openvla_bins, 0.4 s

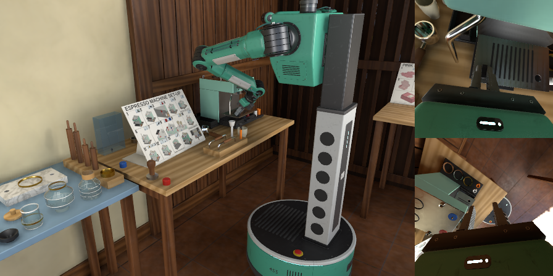R 369 -525 2006, 2 94 35, 99 -5 9, 40. L 179 -148 1898, -47 60 65, 63 -29 72, 12. Base. Camera 628, -2 -94 -35

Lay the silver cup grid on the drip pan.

128 128 128 128 128 128 92 125 133 134 134 128 129 0 128 128 128
